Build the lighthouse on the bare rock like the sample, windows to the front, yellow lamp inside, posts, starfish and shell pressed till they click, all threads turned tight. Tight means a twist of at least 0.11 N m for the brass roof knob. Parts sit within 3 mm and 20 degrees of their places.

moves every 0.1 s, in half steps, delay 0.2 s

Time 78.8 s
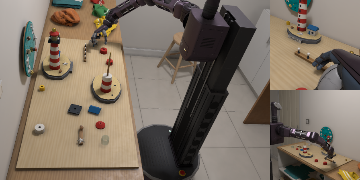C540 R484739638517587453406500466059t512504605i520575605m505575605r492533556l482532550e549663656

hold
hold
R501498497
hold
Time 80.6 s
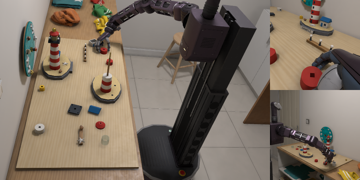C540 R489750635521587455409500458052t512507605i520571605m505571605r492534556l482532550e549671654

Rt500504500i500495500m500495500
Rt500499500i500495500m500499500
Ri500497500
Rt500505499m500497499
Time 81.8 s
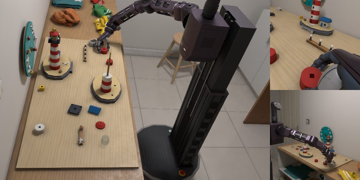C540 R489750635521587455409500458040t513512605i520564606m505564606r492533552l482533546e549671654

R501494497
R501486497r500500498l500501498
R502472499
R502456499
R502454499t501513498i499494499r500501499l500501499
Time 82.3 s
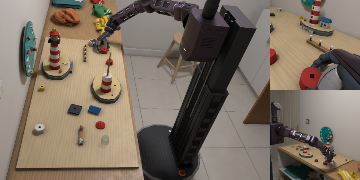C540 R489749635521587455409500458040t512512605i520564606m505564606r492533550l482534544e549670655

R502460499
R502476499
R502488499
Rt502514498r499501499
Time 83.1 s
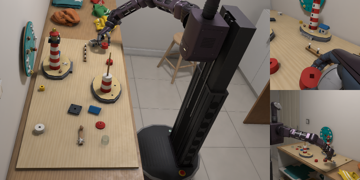C540 R489740635521587455409500458040t513512605i520564605m505564605r491535547l482535543e552663658

R501496494500506500500
R502494492500516500500
R503492486500528500500
R504490483500536500500
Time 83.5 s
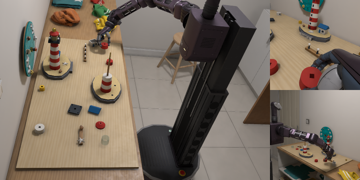C540 R489740634520587454408500460040t513512605i520564605m505564605r491535547l482535543e552663659

R502488482500538500500
R502490482500540500500t500513498r500501500
R502490482500540500500
R501490480500540500500
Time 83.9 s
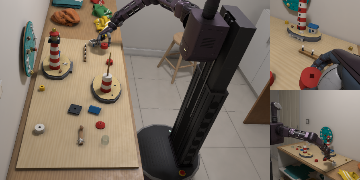C540 R489738631507587451401500486040t513512605i520564605m505564605r491535547l482535543e558658664

R501490480500540500500
R501490480501540502500
R501488480501540502500
R501488480500540500500
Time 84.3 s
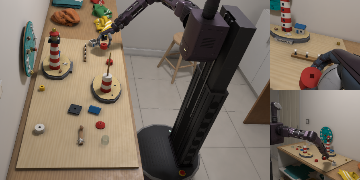C540 R488737627493587450401500514040t513511604i520564605m505564605r491536547l482535543e560655665

R500486478500540500500e503500501
R496480476500540500500e499510498
R492464472500538500500e495508496
R482448469500534500500e492498495
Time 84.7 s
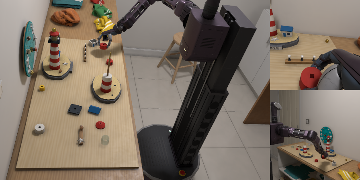C540 R487734624480586454408500540040t513511604i520564605m505564605r491536547l482535543e560654665

R472426461502526499500e487496492
R463408457502520499500e481488489
R459400455500516500500e473476484
R457398456500516500500e465466475
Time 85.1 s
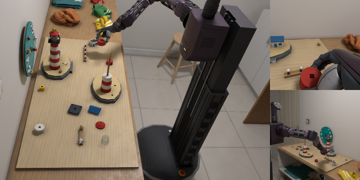C540 R483723618472587459417500556040t513511604i520564605m505564605r491536547l482535543e559654664

R456398457501516502500e463456472
R456398457501516502500
R458398458500514500500
R460398457500514500500
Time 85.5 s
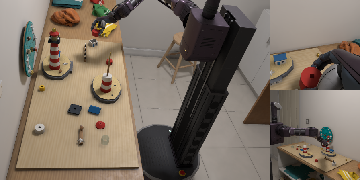C540 R474703610468587462424500565040t513511604i520564605m505564605r491536547l482535543e552648660

R462406460500514500500e463446455
R467418464501514502500e469446456
R475438473501510502500
R485460481
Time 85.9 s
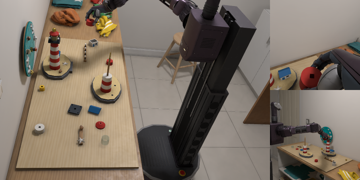C540 R466684602464587465431500572040t513511604i520564605m505564605r491536547l482535543e545639651

R493480493500502500500
hold
R502498499
hold
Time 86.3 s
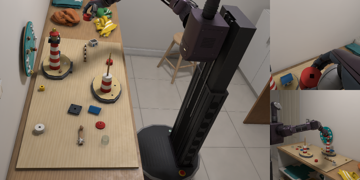C540 R463677600463587467433500575040t513511604i520564605m505564605r491536547l482535543e541633646

hold
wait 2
B499503498
B498509495
B496516491
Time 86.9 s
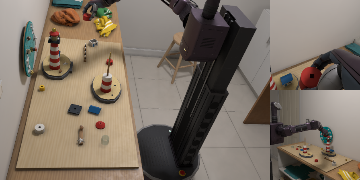C540 R463678600463587467433500575040t513511604i520564605m505564605r491536547l482535543e542633646

B495522487
B493528483
B492534479
B491540476
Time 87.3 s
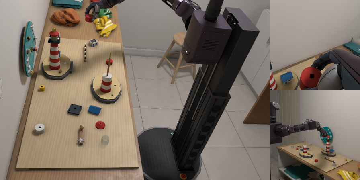C540 R467677597462587468436500576040t513511604i520564605m505564605r491536547l482535543e545633642

B490545473
B488550470
B488554468
B487558465
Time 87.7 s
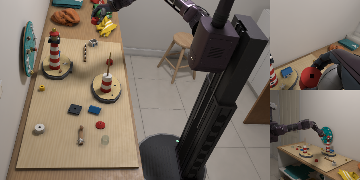C540 R478677590459587471443500582040t513511604i520564605m505564605r491536547l482535543e561633627

B486562463
B486565461
B486568460
B485569459
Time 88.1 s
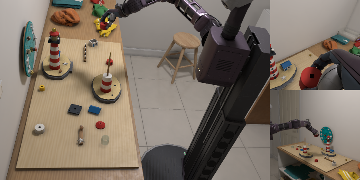C540 R489678582457587475451500587040t513511604i520564605m505564605r491536547l482535543e573633613

B485570458
B485571458
B485571458
B485571458
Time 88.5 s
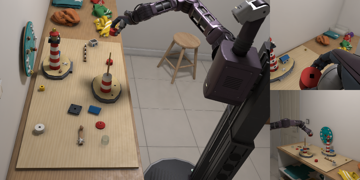C540 R504677567454587482463500593040t513511604i520564605m505564605r491536547l482535543e593633583

B485570458
B485568459
B485567460
B486564462
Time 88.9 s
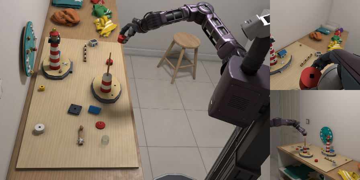C540 R515677552452587488475500597040t513511604i520564605m505564605r491536547l482535543e606633557

B487560464
B488556466
B488552469
B489547472
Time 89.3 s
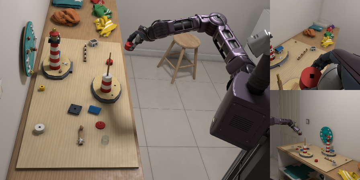C540 R522677539451587493485500599040t513511604i520564605m505564605r491536547l482535543e612633538

B490543475
B492537478
B493531481
B494525485
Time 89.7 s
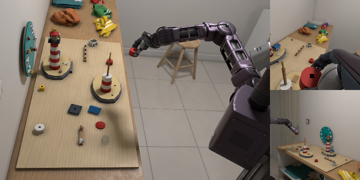C540 R528677527450587497494500600040t513511604i520564605m505564605r491536547l482535543e618633515

R500500500 B495519489
B497512493
Rt499514498 B499505496
hold
